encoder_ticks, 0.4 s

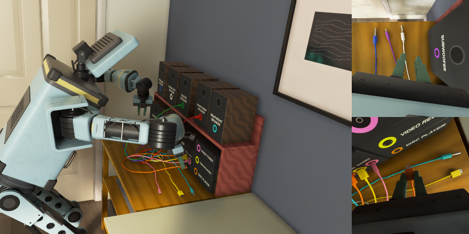R joints 126 42 -108 110 -113 73 -93, 556 -213 838, 36 -9 -93, -25 -97 0, 17. L joints 127 52 -98 104 75 -99 125, 535 349 899, 10 36 -93, 96 -27 0, 22. Torso joints 360. Base. Camera -69 -1401 1537, 41 85 -33, 91 -40 9
3487,2531,819,3296,767,2878,992,17,3492,2640,931,3231,2906,926,3470,22,360,0,0,2048

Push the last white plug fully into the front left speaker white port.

3444,2513,804,3215,754,2773,816,0,3417,2697,912,3176,2873,965,3567,22,362,0,0,2048
